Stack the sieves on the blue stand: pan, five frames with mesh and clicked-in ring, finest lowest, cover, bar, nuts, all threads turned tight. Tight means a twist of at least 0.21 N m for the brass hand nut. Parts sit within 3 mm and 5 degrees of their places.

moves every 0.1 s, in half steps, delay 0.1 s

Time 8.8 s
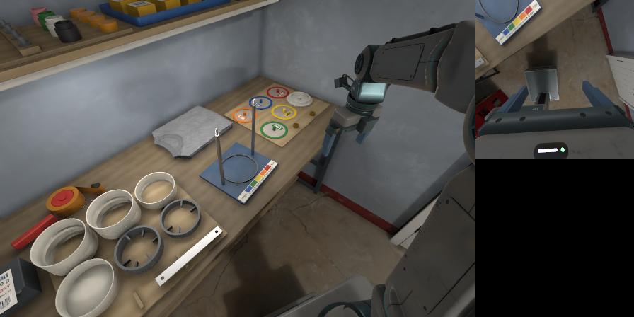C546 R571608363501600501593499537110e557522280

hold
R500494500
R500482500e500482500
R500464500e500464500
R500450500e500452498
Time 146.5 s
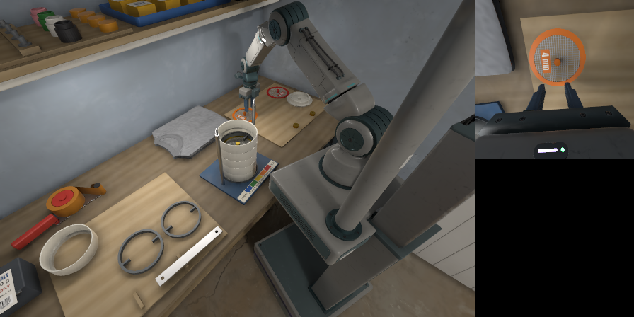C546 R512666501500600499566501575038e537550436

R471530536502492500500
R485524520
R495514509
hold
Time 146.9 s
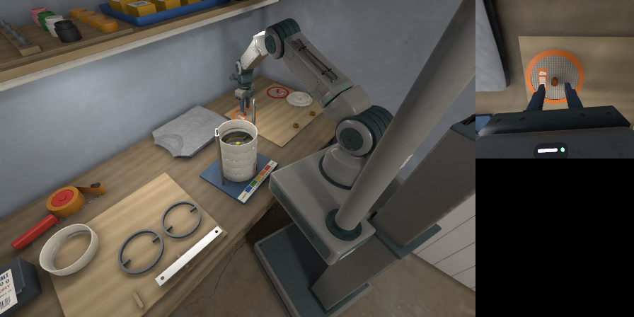C546 R507671507500600500562500579038e535562441

hold
hold
R500502500
R500512498
R500522498
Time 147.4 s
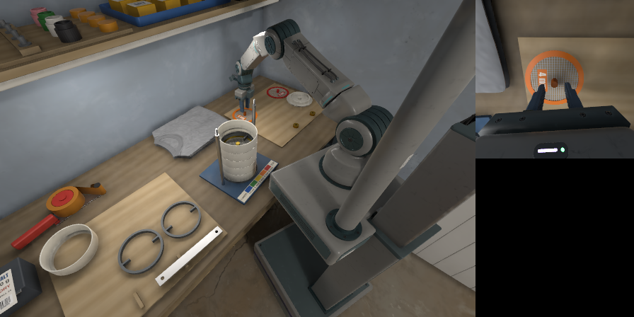C546 R506672508500600500562500579038e535562441

R500526498
R500522500
R500518500
R500516500
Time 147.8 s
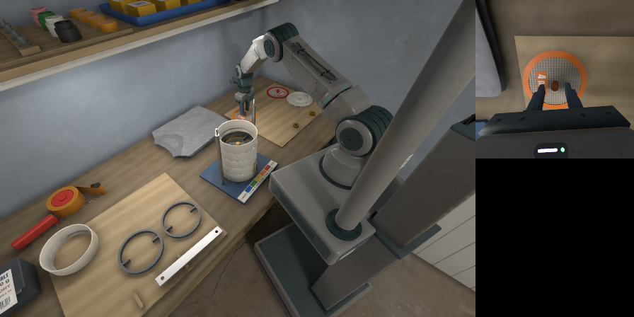C546 R506676507500600500562500579038e535565442

R500512500
R500506500
hold
R500500500500500500462
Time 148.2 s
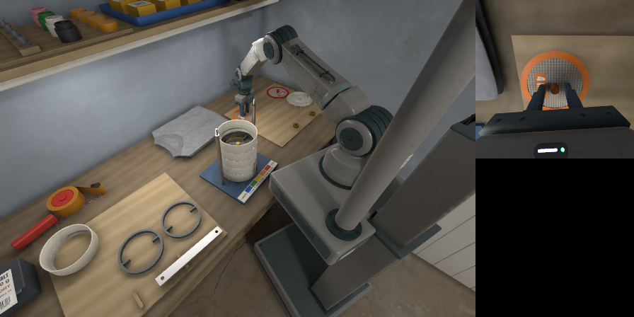C546 R506679507500600500562500579038e534567443

hold
hold
hold
hold
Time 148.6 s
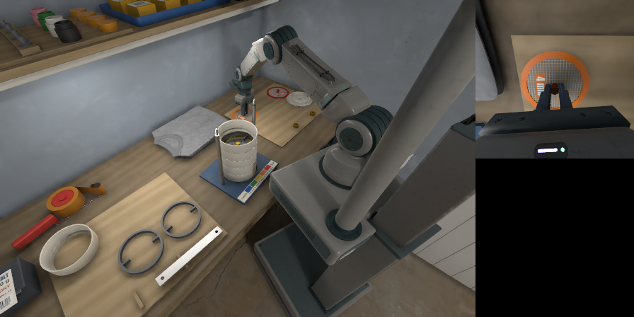C546 R506679507500600500562500579015e534567443

hold
R503482492
R508464483
R518450460e502432470
R527448439e504418458
R531444422
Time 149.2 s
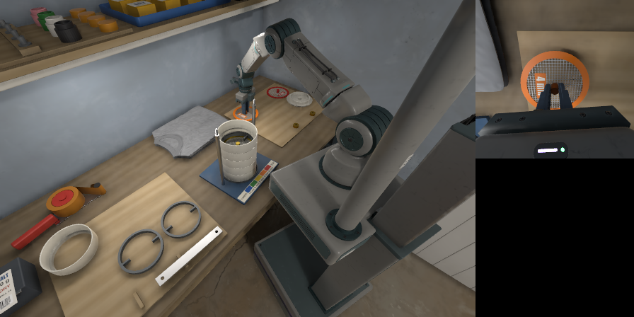C546 R508673504500600500562500579015e535560440

R536442412
R539442407
R540442405
R540444405
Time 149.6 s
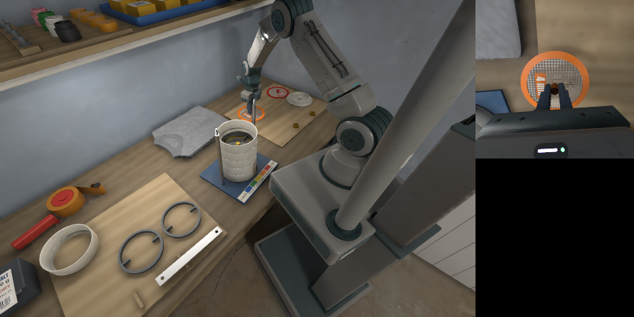C546 R515662487500600500562500579015e538540429

R540444405
R542446405
R541444407
R542446405
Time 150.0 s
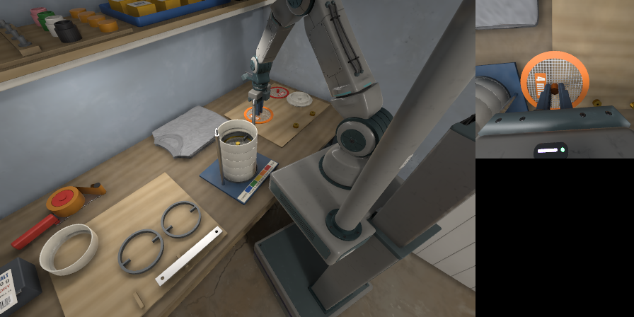C546 R523650468500600500562500579015e545524415

R539446407
R540446405
R540446405
R538446404
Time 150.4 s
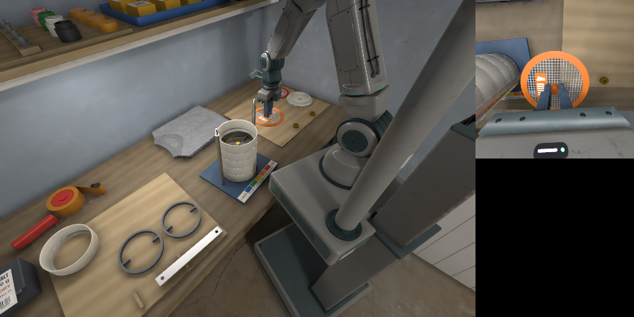C546 R531640448500600500562500579015e555512399

R532444403
R516444403
R499444403
R477444406
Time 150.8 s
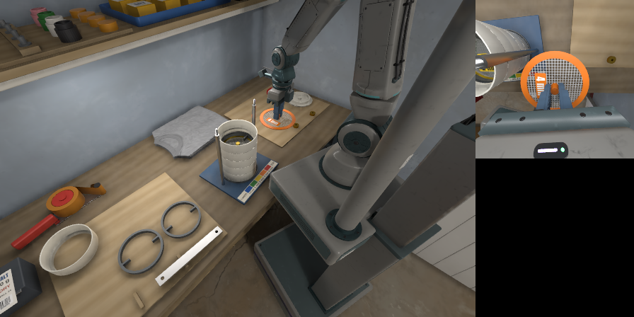C546 R537628429499600500562500579015e570503381

R458446411
R436452420500500498500
R419460432
R402470452
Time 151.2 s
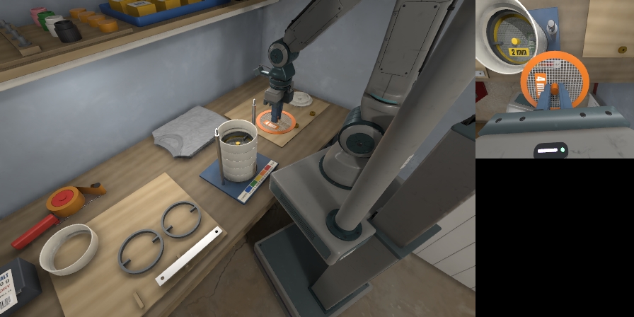C546 R529618411500600501562500578015e581501369

R393484471
R392502495
R401518512
R420532523
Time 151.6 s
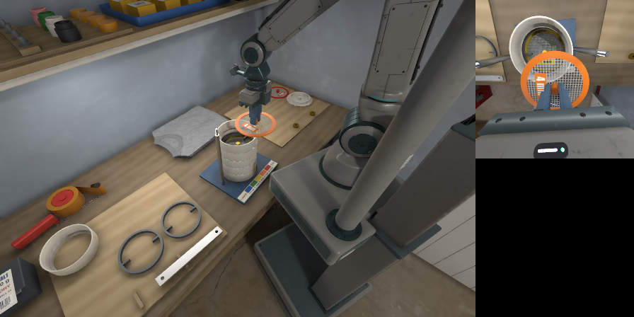C546 R509614404501600500562499578015e571502373

R440538522
R466536515
R483530508
R495518503
